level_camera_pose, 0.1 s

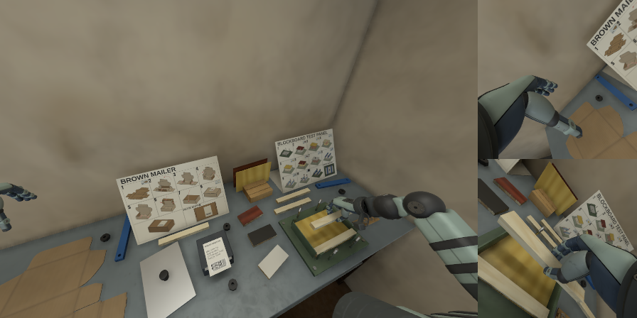R 375 558 364, -2 100 0, -38 0 93, 19, tips 13 23 104, 20 54 105, 6 55 105, -8 36 47. L -575 359 250, 0 100 0, 38 0 -93, 81, tips 13 10 103, 18 -89 104, 3 -89 105, -11 -90 102. Base. Head -22 37. Camera 717, 0 61 80, 100 0 0
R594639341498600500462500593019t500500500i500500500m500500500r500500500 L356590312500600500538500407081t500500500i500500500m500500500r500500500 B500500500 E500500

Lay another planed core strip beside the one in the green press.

R594639340498600500462499592005t502521493i499490497m499489496
